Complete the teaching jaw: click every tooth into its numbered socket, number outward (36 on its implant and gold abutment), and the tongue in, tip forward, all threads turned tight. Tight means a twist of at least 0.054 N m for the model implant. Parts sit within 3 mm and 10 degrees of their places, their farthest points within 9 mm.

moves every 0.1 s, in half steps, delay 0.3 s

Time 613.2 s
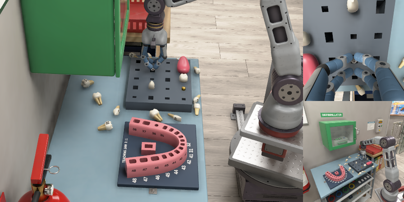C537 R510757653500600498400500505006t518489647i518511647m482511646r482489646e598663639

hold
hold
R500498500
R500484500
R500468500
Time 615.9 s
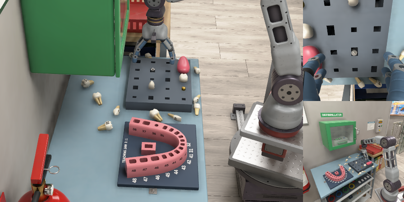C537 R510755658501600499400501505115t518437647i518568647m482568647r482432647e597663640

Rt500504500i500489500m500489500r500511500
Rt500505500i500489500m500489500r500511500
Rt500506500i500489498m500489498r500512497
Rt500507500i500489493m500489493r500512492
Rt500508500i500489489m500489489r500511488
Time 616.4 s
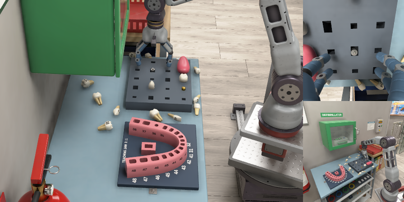C537 R510757658500600500400500505090t518445647i518552647m482552647r482449647e597663640

Rt500508496i500489486m500489486r500510487
Rt500509493i500490490m500490490r500510491
Rt500508490i500490495m500490495r500510496
Rt500509488i500491499m500491499r500509499
Rt500509491i500494500m500494500
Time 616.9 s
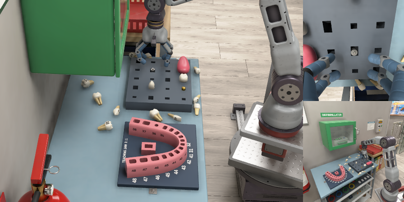C537 R510757658500600500400500505060t518457645i518533634m482533634r482467633e597663640

Rt500509495i500496500m500496500
Rt500507498
Rt500506500
Rt500505500
hold
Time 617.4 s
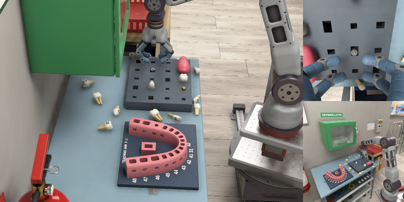C537 R510757658500600500400500505035t518472631i518523631m482523631r482477631e597663640

hold
R498512499i500499500m500499500r500501500
R496522498
R496528498t500502498i500496498m500496498r500504498
R498528499t500501500i500498500m500498500r500502500
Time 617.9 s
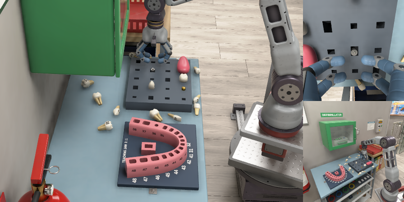C537 R510757658500600500400500505029t518478631i518522631m482522631r482478631e597663640

R498528499t500501499i500498499m500498499r500502499
R498524499t500502500i500496499m500496499r500504499
R500514500t501500500i500499500m500499500r500501500
Rt500501501i500501501m500501501r500499501
hold
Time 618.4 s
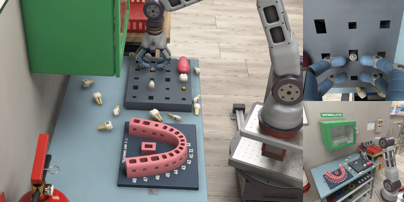C537 R509765658500600500400500505024t518479630i518519630m482519630r482481630e594664641

hold
R500502500
R500504500
Rt500499500
Ri500501500m500501500r500499500
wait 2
Rt500503500i500497500m500497500r500503500
Rt500505500i500496500m500495500r500504500
Ri500496500r500504500
Rt500503501i500496501m500495501r500504501
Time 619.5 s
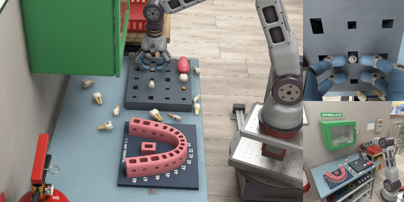C537 R509766658500600500400500505023t518481630i518519630m482519630r482481630e594664641

Rt500502501i500496501m500496501r500504501
Rt500502500i500496500m500496500r500504500
Rt500503500r500504500
Rt500500499i500498499m500498499r500501499
Rt500502498i500495497m500496497r500504497
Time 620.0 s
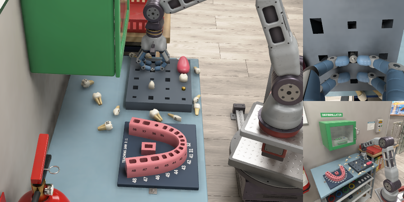C537 R509766658500600500400500505012t518486631i518513631m482512631r482487631e594664641

hold
Rt500503499i500494498m500496498r500504498
Rr500502500
hold
hold
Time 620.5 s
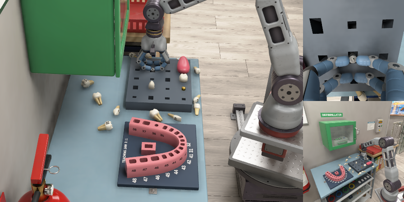C537 R509766658500600500400500505011t518486630i518513630m482508628r482492628e594664641

hold
R500500500
R500496500
R500478500
R500456500
R500440500t500506497i500493497m500497499r500503499
R500436494500498500500i500492496m500496499r500504498
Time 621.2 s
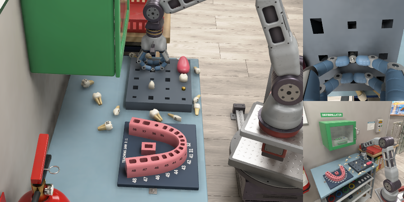C537 R509765658500600500400500505010t518486630i518512630m482507628r482492628e594664641

R507452462499490502500t500507497i500491496m500495499r500505498
R515472426498482504500
R521480398500476504500
R522480386500474504500
R516484379499474502500i500489495m500496498
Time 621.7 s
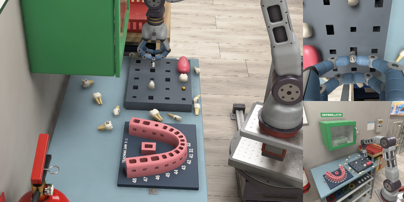C537 R510752652499600500400499500010t518487631i518512631m482505628r482493628e602661637

R506488377499472502500
R497494377500470500500
R492494378501472498500
R489496376502472496500
R487496375499470497500
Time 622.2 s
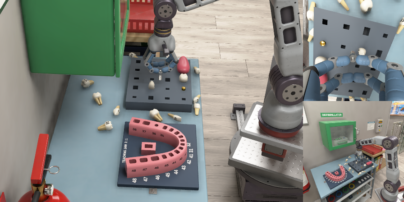C537 R514747621496600500403496475010t518487631i518512632m482505629r482493628e607660629

R487498375497468497500
R488500378497468497500
R486504384499470497500
R482508397499474497500
R488520430499482497500
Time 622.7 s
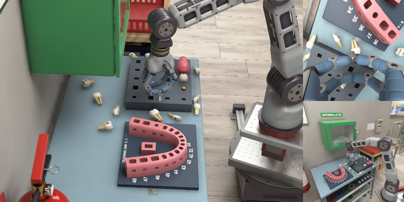C537 R512746588499600500414499449010t518487631i518512632m482505629r482493628e598664618

R493526465500490500500
R496516488499496502500
R499506497
hold
hold
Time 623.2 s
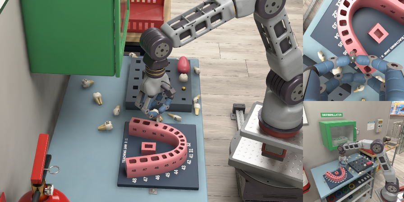C537 R509751568501600501424501435010t518487631i518512632m482505629r482493628e591668610

R499498502
R497500501
R497500501
R497502501
R497508501
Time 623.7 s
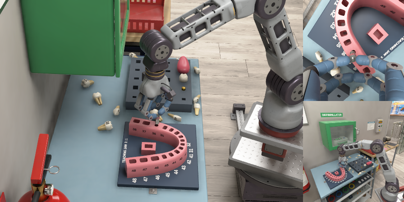C537 R509751569500600500424500435010t518487631i518512632m482505629r482493628e591668610

R500514500
R500516500
R500516500
R500516500
R502514501
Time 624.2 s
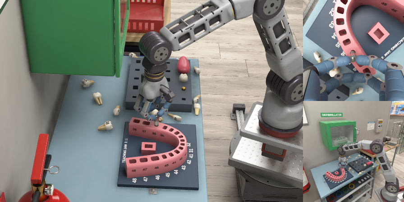C537 R508753569500600500424500435010t518487631i518512632m482505629r482493628e590668610

R500510500
hold
hold
hold
R500498500502500501500t500505497i500492495m500497498r500503498
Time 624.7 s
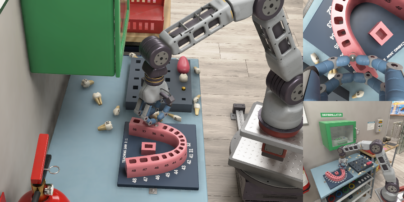C537 R508756569500600500424500435010t518487631i518512632m482505629r482493628e590669610

Rt500502499i500497498m500499499r500501499
Rt500499500i500501500m500501500r500499500
R500500500498500499500
Rt500498500i500502500m500501500r500499500
Rt500497500i500503500m500505501r500496501
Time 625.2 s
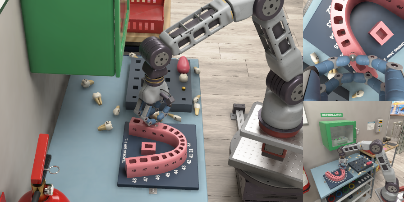C537 R508756569500600501424500435010t518486632i518512632m482506629r482492629e590669610

Rt500495499i500505499m500510501r500492501
Rt500493499i500508499m500513501r500489501
Rt500496499i500506499m500510501r500491501
R500502500500488500500r500494501
R500506496500464500500
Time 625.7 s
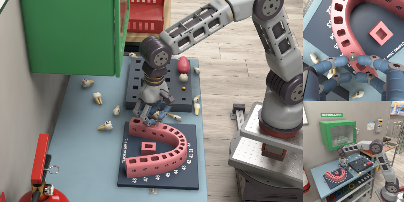C537 R508756569500600500424500435021t518481631i518517631m482515630r482485630e590669610

R498508490500434500500
R495504487500408500500
R495500485500392500500
R499500482500386500500
R501500481500384500500
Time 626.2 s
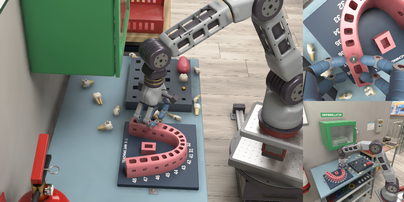C537 R508757567500600500460500408026t518479630i518521631m482520630r482479631e589669609

R502500484500384500500
R506500485502384501500
R512500488502384501500
R515500489500384500500
R516500492500384500500
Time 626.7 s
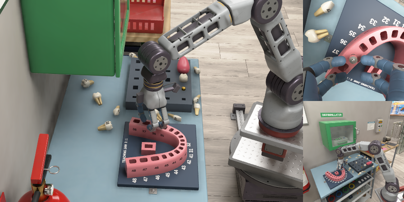C537 R508757563500600500561500421026t518479630i518521631m482520630r482479631e588670607

R515500495500394500500
R512498498500416500500
R509500499500442500500
R504500500500472500500
R502500501
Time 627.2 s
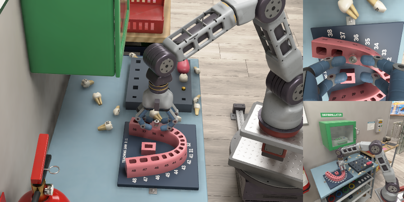C537 R512757561500600500600500506026t518479630i518521631m482520630r482479631e591669607

hold
hold
Rt500504500i500497500m500497500r500503500
Rt500506500i500495500m500495500r500505500
Ri500495500r500505500
Rt500503500i500495500m500495500r500505500
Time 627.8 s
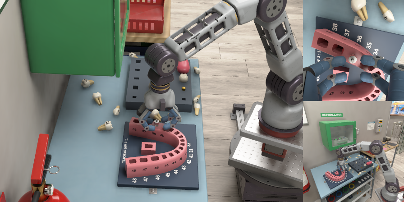C537 R513757561500600500598500518025t518480630i518520631m482520630r482480631e591669607

Rt500502500i500495500m500495500r500505500
Rt500502500i500495500m500495500r500505500
Rt500499500i500499499m500499500r500501499
Rt500500499i500497498m500498499r500503498
Rt500501499i500496497m500498498
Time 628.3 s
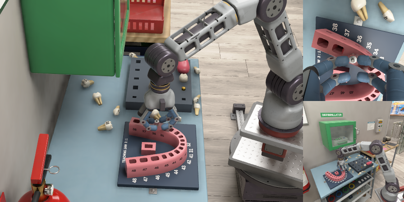C537 R513757561500600500598500518012t518485630i518513631m482512630r482487631e591669607

Rt500504499i500494498m500496498r500505498
hold
Rm500497499
hold
Ri500494497
R500500500
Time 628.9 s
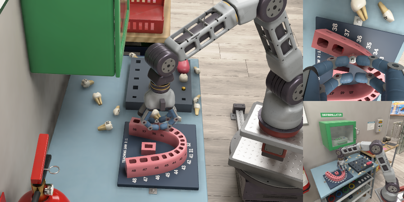C537 R513757561500600500598500518011t518486630i518512630m482508628r482493628e591669607

R498500499500512500500
R494502500500536500500
R489502500500566500500
R486502503500594500500
R482502506498610499500
R483502510498616499500
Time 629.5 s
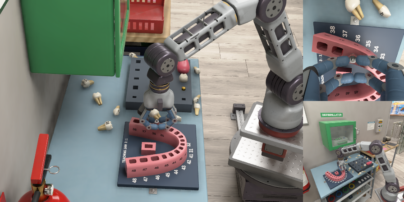C537 R512757561500600500600500492010t518486630i518512630m482508628r482493628e590669607

R486504514500618500500
R489504515500618500500
R494502519500618500500t500504498i500493497m500498499r500502499
R498502521500618500500i500492496m500497499r500503499
R500504520500616500500
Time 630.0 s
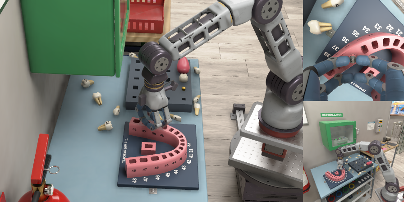C537 R508757563500600500542500409010t518486630i518512630m482508628r482493628e588670607

R505504519500616500500
R508504518500618500500
R513504516500618500500
R514504512500616500500
R518504510500616500500
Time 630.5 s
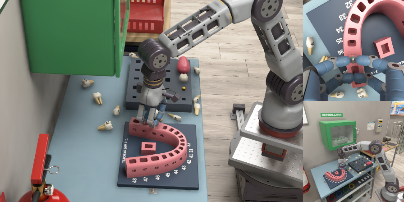C537 R508757568501600500439500421010t518487630i518513630m482507628r482494628e589669609

R519504506500616500500
R519504501500618500500
R518504499500618500500
R518504494500616500500t500504498i500490495m500497498
R516504492500616500500
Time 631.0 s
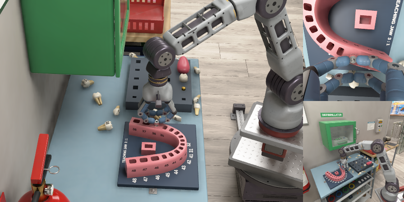C537 R512757569500600499401500517010t518486630i518513630m482507628r482494628e593667611

R514502486500618500500
R511502485499618497500
R507504483499616497500
R503504482500616500500
R499504482500618500500
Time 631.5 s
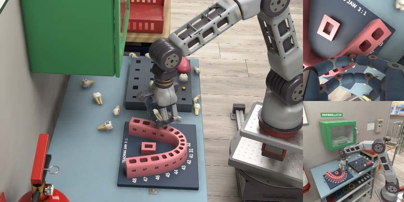C537 R516757567500600499469500595010t518486630i518512630m482506628r482494628e595666611

R496504483498608499500
R495504487498586499500
R497504492501558498500
R498504495501528498500
hold
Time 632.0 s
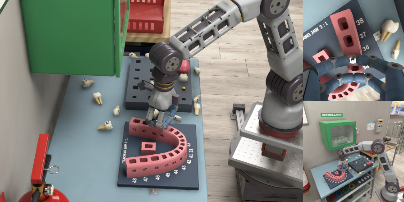C537 R515758563499600499562501578010t518486630i518512630m482506628r482494628e594667609

hold
R500500500500500500500
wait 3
R501502498498498499500i500492496m500498499
R501502498497498497500t500502499i500496498m500499499r500501499
R501502498498500499500t500499500i500499500m500501500r500499500
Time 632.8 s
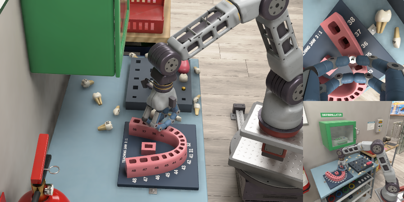C537 R515757562500600500572500570010t518486630i518512630m482506628r482494628e593667608

R501504498502500501500i500501500
Rm500501500r500499500
Rt500498500i500502500m500501500r500499500
Rt500497500i500503501m500502500r500498500
Rt500494500i500507500m500507500r500493500
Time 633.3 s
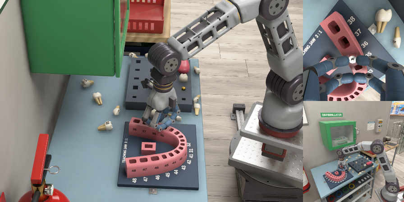C537 R515758562500600500572500570012t518485630i518513630m482508628r482492628e593668608

Rt500494500i500509500m500511501r500489501
R502500501499488502500t500497500i500506500m500510502r500490502
R503500503499462502500m500507502r500493502
R505498509500434500500t500500501
R507500514500406500500m500502501r500498501
